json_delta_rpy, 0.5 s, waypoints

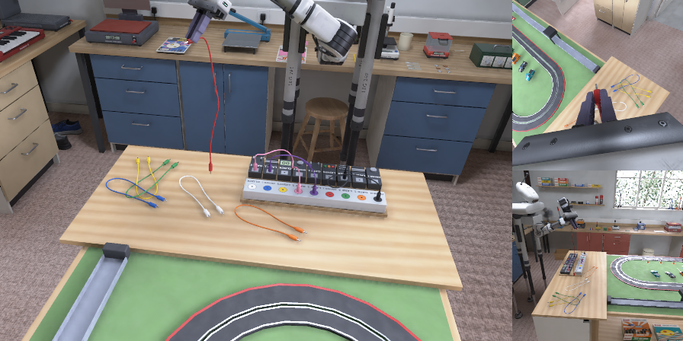R 731 -383 547, 52 -37 -77, -59 -81 -1, 12. Base. Camera 1771 -43 890, -80 -12 -58, -17 99 2

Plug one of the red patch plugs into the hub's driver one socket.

{"arm": {"position": {"x": 0.0, "y": 0.0, "z": 0.1}, "grip": 0.00}}
